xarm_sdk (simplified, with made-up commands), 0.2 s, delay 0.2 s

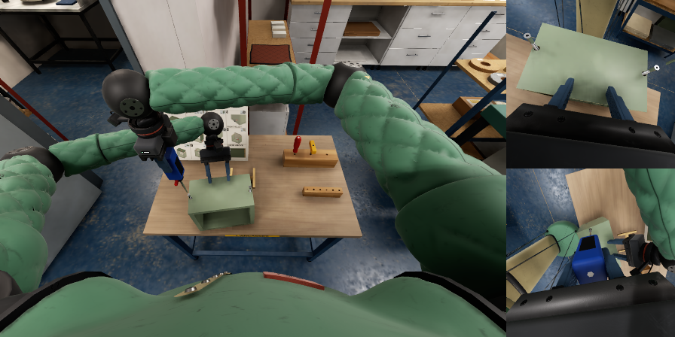R 461 236 429, 0 0 -100, 100 0 0, 42. L 538 135 215, -65 -9 -76, -14 99 0, 60. Base. Head 0 54. Camera 135 5 859, 58 0 -82, 0 -100 0
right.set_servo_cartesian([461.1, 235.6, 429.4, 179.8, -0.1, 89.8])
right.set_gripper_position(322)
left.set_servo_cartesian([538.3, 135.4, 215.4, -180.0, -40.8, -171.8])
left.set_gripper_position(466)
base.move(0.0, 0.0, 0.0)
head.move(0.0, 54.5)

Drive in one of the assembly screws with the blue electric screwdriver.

right.set_servo_cartesian([461.7, 235.2, 417.7, 179.9, 0.0, 89.8])
right.set_gripper_position(11)
left.set_servo_cartesian([535.2, 135.3, 204.2, -179.9, -40.2, -171.9])
